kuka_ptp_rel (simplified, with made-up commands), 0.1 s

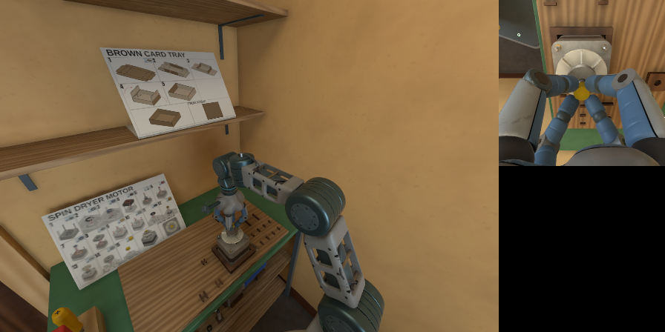R joints 72 -96 22 78 1 80 47, 496 9 194, 0 0 -100, 91 -42 0, 18, tips 0 -19 158, 19 0 157, 0 19 157, -19 0 157. Torso joints 581. Base. Camera 24 129 728, 80 -33 -50, -38 -93 0

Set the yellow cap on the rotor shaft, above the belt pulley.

PTP_REL {A1 0.27, A2 -0.14, A3 0.10, A4 0.44, A5 -0.07, A6 -0.54, A7 -0.05}
GRIP(3.9)
